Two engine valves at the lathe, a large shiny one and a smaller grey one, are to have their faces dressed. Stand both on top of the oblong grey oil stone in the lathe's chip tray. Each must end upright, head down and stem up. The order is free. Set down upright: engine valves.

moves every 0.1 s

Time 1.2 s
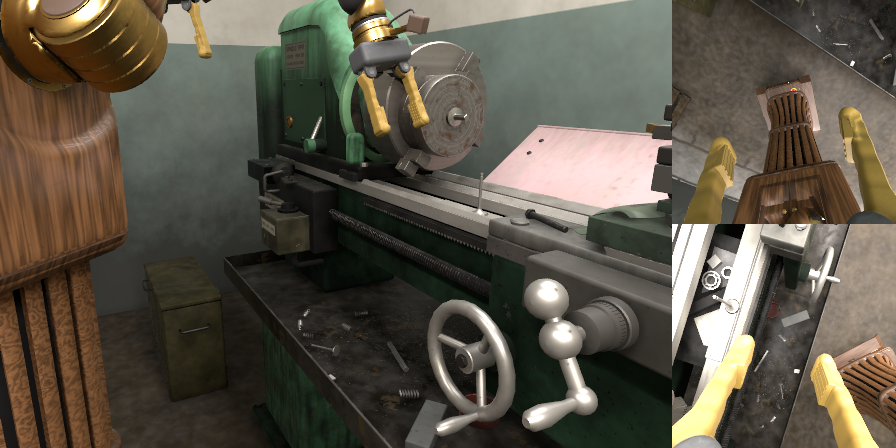C516 R524517443529592474415513450058e445424437 L424488497500600500595500469100e356421458

R557535512481454489494e530544538
R552532512482457489500
R546529510484462490500
R536522508487470492500
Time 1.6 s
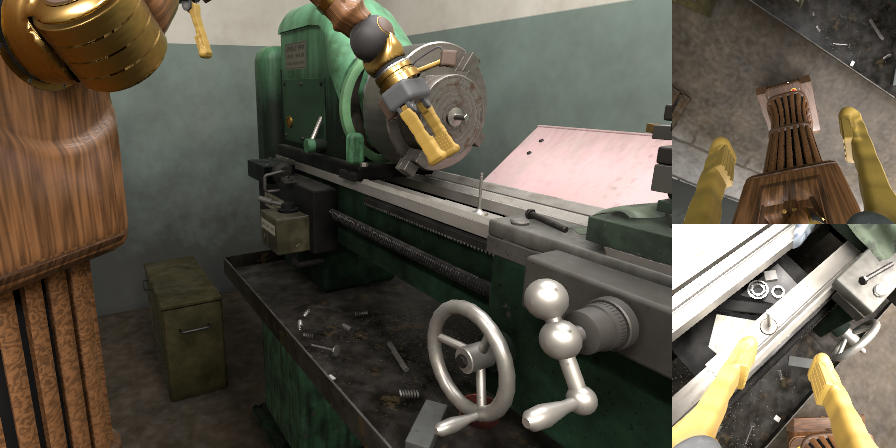C516 R543529448554581476454504411052e454434446 L424488497500600500595500469100e356421458

R526515505491478494500
R516508502495486496500
R507503500498493497497
hold
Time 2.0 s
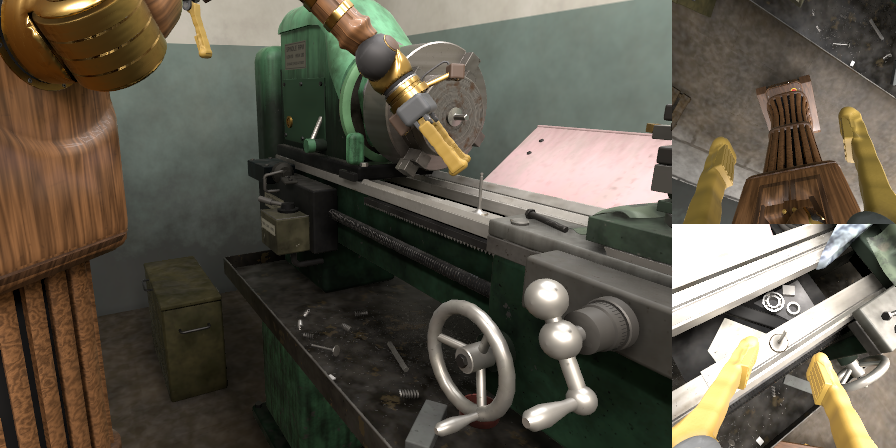C516 R548533449560577480469500405049e457439449 L424488497500600500595500469100e356421458

hold
hold
R500499498500500500500
hold
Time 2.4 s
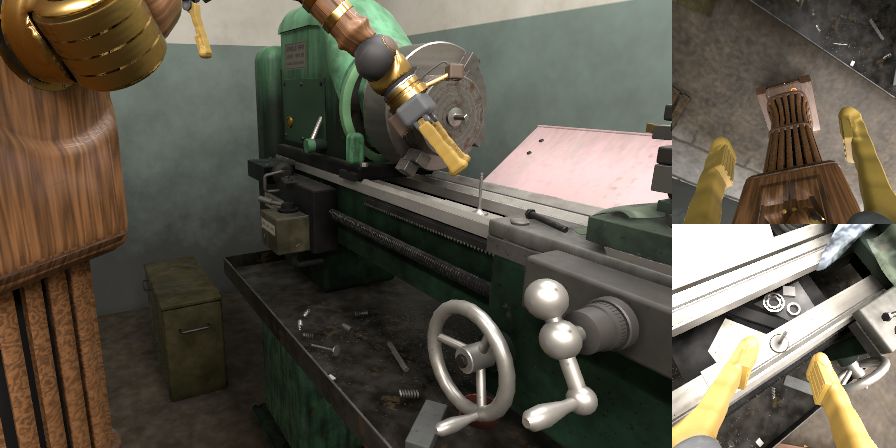C516 R548533449561577480469500405049e457440450 L424488497500600500595500469100e356421458

hold
hold
hold
hold
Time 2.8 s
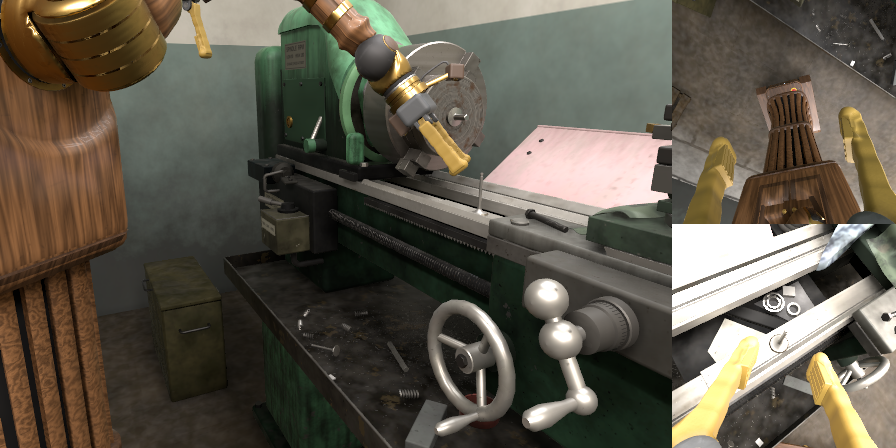C516 R548533449561577480469500405049e457440450 L424488497500600500595500469100e356421458

hold
R499498497
hold
hold
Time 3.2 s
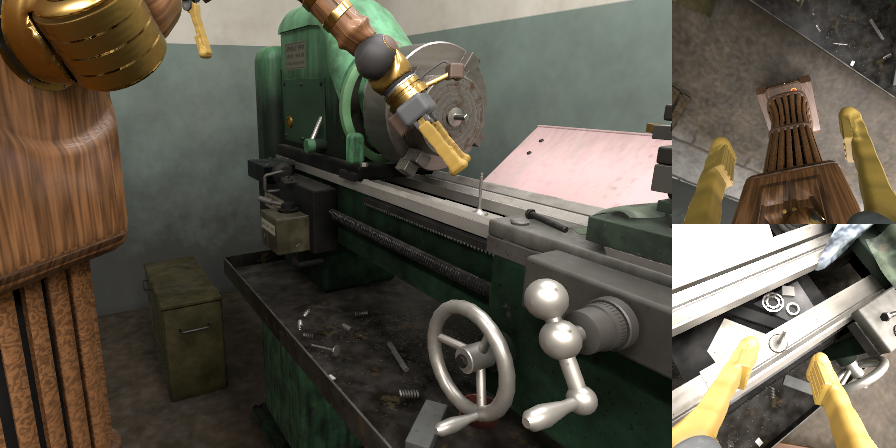C516 R548533449561577480469500405049e457440449 L424488497500600500595500469100e356421458

hold
R500499498
hold
R500500498500500500496
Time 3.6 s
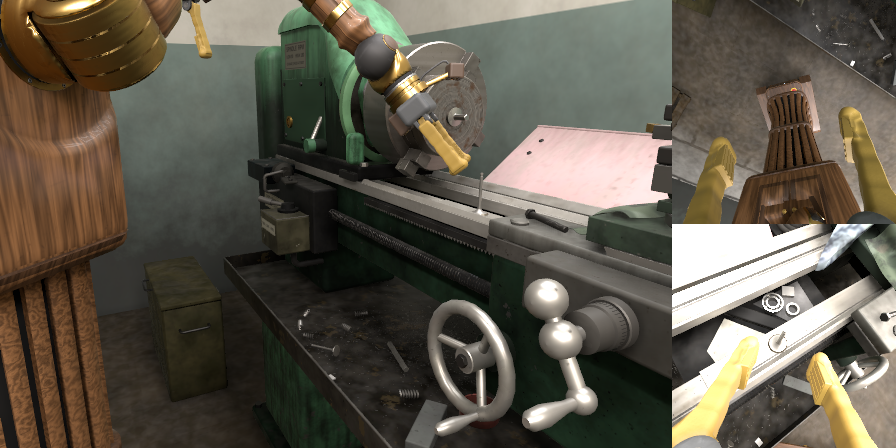C516 R548532449561577480469500405049e457439449 L424488497500600500595500469100e356421458

R503503498
R507508497500500500485
R513515496
R517520495500500500490
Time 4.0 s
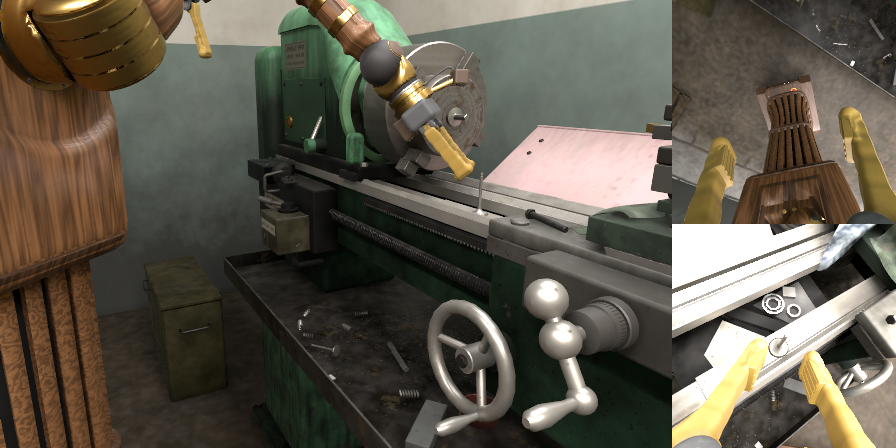C516 R551536449561577480469500405030e459441450 L424488497500600500595500469100e356421458

R519522494
R517520494500500500497
R512514495
R508509496
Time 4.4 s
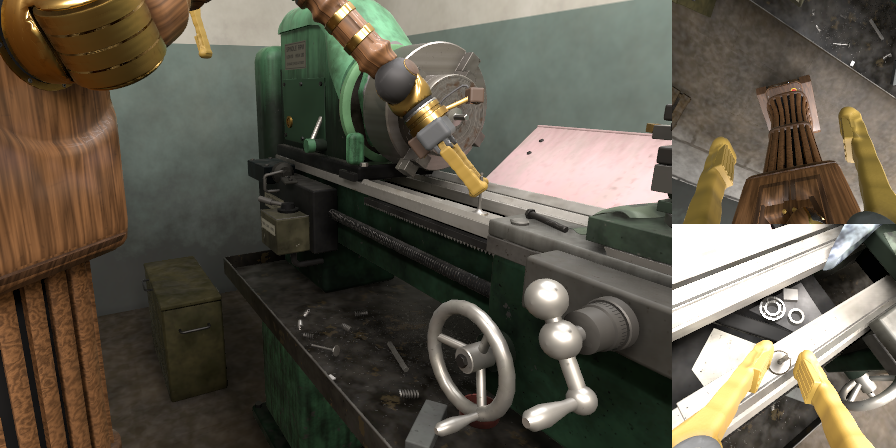C516 R557542447561577480469500405022e466447451 L424488497500600500595500469100e356421458

hold
hold
R500500498
R499499498500500499478
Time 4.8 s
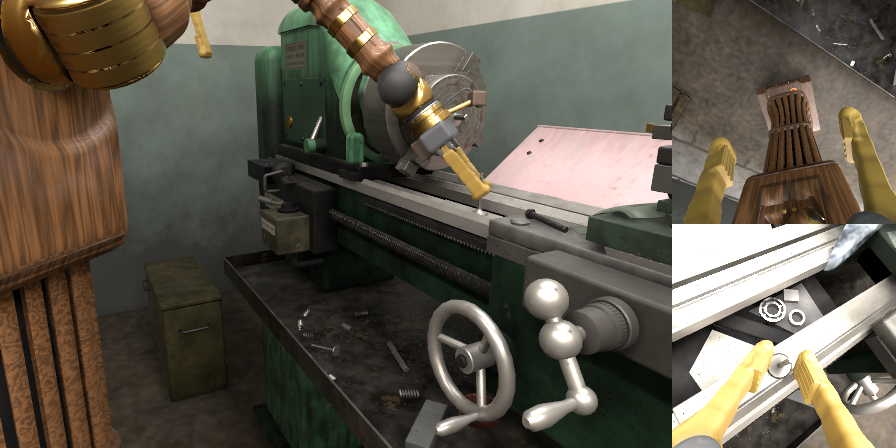C516 R557543447561577480469500405022e467448451 L424488497500600500595500469100e356421458

hold
hold
hold
hold
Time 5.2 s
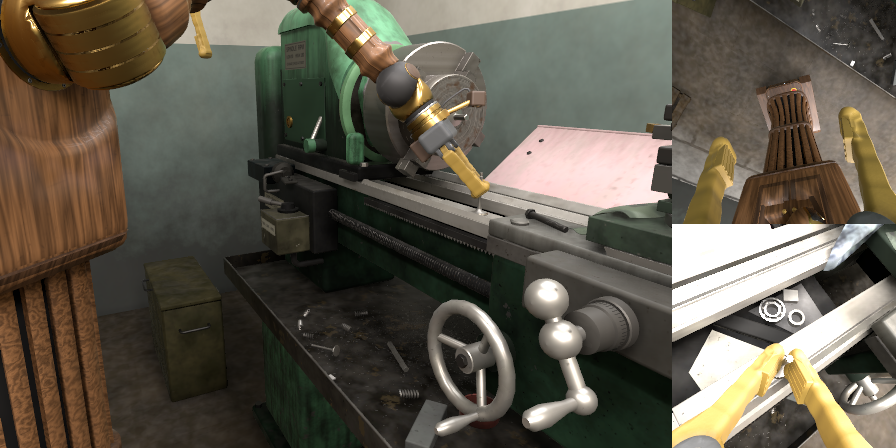C516 R557543447561576480469500405003e467449451 L424488497500600500595500469100e356421458

hold
hold
hold
R500496498
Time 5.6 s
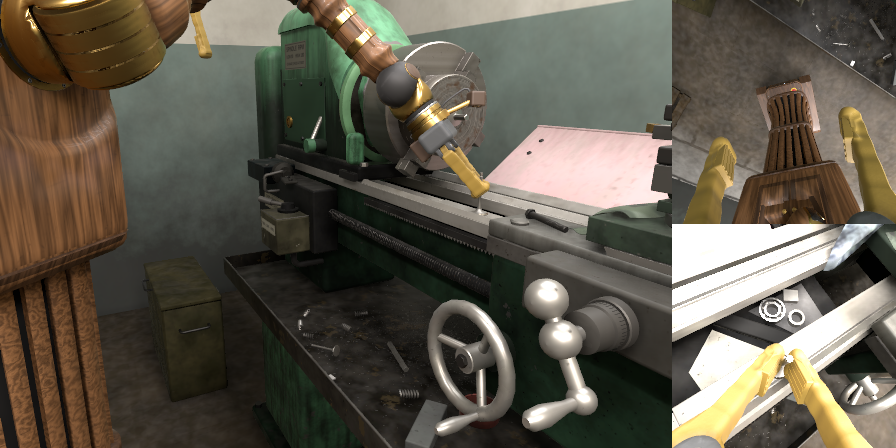C516 R557543447561576480469500405003e467449451 L424488497500600500595500469100e356421458

R498492498
R494486496
R488482493
R476481488
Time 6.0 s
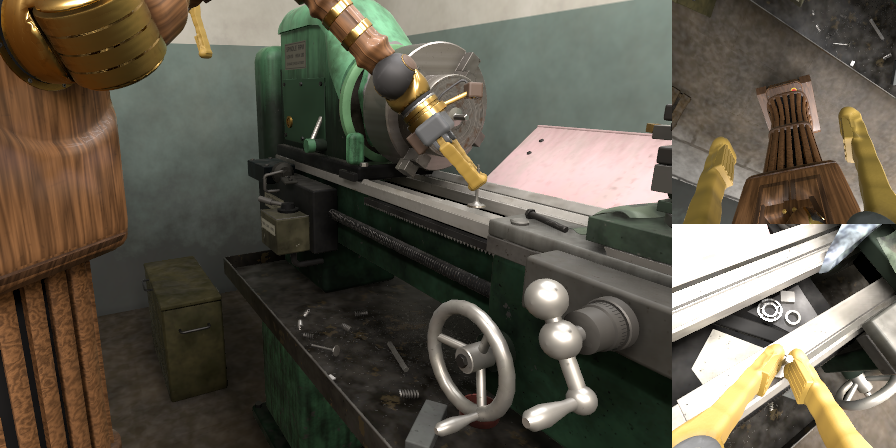C516 R555539446561576480469500405003e465446450 L424488497500600500595500469100e356421458

R465483483500499500500
R456489479
R453494477
R460498480
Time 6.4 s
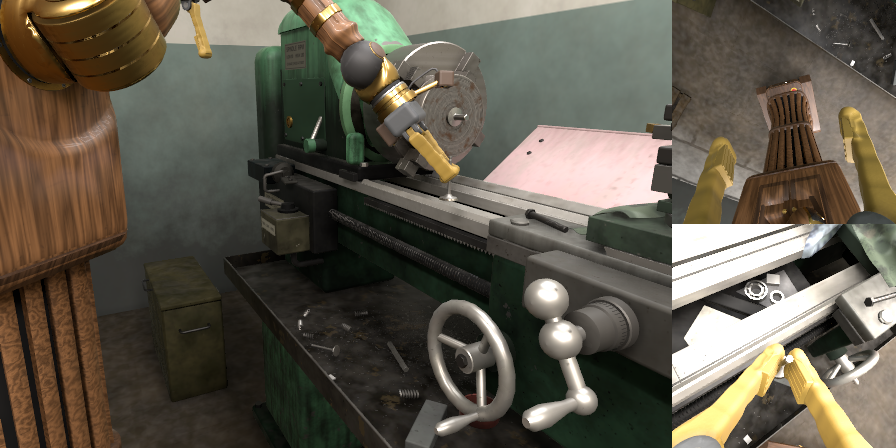C516 R541535440562576481470500405003e455439450 L424488497500600500595500469100e356421458

R471499485
R483500491
hold
hold
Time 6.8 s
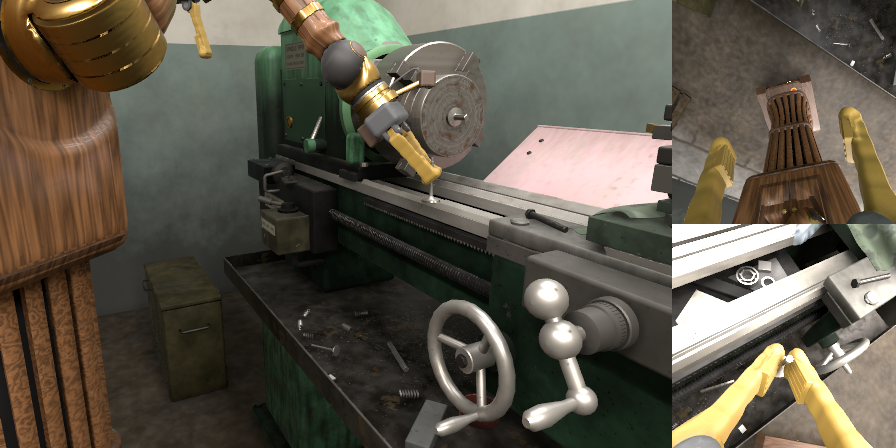C516 R535536438562576481470500405003e449437450 L424488497500600500595500469100e356421458

R500499498500499500500
R500499498
hold
hold
